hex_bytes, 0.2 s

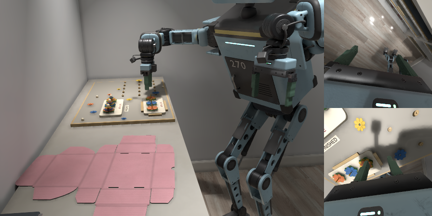R -80 405 1503, 1 100 -1, 21 0 98, 52. L 324 277 866, 0 100 0, -55 0 83, 110. Base. Camera 491, -1 33 94, 100 2 0

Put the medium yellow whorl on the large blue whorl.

8FAA1381B7E880482086B800800800800800800000800800800
